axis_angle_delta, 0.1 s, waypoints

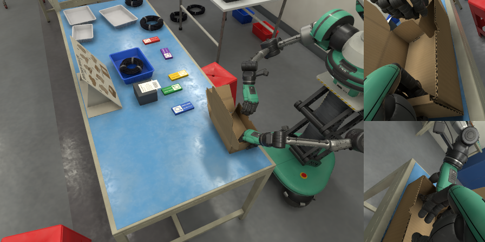R 539 -99 867, 23 1 -97, 10 100 3, 24, tips 16 27 124, 21 67 125, 5 65 125, -12 61 121, -28 66 110. L 595 28 770, 9 -14 -99, -33 93 -16, 2, tips 1 -27 121, 20 -40 119, 4 -48 121, -13 -53 123, -25 -58 110. Base. Camera 1191 568 1794, -26 -59 -76, -92 39 1

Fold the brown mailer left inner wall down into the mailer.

right position: -3.9 -3.2 1.8; rotation: 0.74 0.17 -0.65 15.4; gripper: 4.2; thumb: -0.1 -1.1 0.0; index: 0.1 1.1 0.0; middle: -0.1 1.3 0.0; ring: 0.0 1.7 0.1; little: 0.0 1.4 0.0
left position: -0.2 0.2 -1.5; rotation: -0.21 0.83 0.51 1.5; gripper: 0.0; thumb: 1.5 -3.0 -1.0; index: 0.0 0.2 -0.1; middle: 0.0 0.2 -0.1; ring: 0.1 0.7 -0.3; little: -0.2 0.7 -0.2
base: 0.0 0.0 0.0
